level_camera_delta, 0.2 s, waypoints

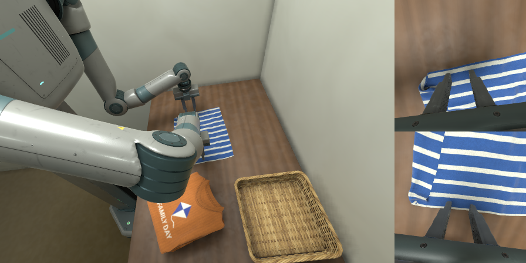R -89 727 409, 0 100 0, 99 0 13, 39. L -129 726 718, 1 100 0, 99 -1 13, 39. Base. Camera 764, -10 79 61, 99 12 0

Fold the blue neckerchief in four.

R500505500500500500500 L501505500500500500500 B500500500
